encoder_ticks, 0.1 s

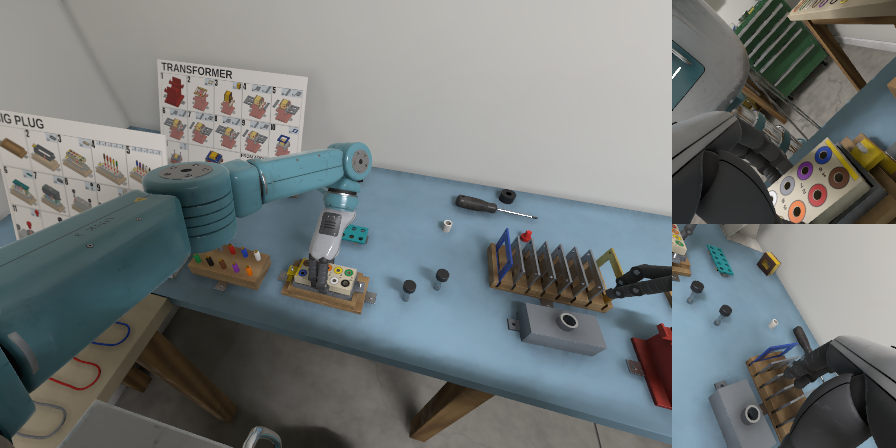R joints 60 93 -64 129 79 -46 10, 384 -335 194, 0 -1 -100, 87 50 0, 96, tips 15 -12 123, 21 106 124, 4 106 125. L joints 74 8 -86 43 102 -110 -144, 439 128 59, -11 -3 -99, 99 -1 -11, 47, tips 14 -14 124, 21 -75 125, 5 -76 125. Torso joints 382. Base. Head 15 48. Camera 120 21 577, 65 17 -74, 26 -97 0
2730,3102,1321,3520,2952,1523,2163,96,15,-12,123,21,106,124,4,106,125,2885,2139,1071,2537,3204,792,415,47,14,-14,124,21,-75,125,5,-76,125,382,0,0,2048,2219,2594

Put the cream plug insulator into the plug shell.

2730,3103,1321,3520,2952,1523,2163,96,15,-12,123,21,106,124,4,106,125,2887,2138,1070,2529,3202,791,409,32,16,-35,121,21,-61,123,4,-69,123,382,0,0,2048,2219,2594
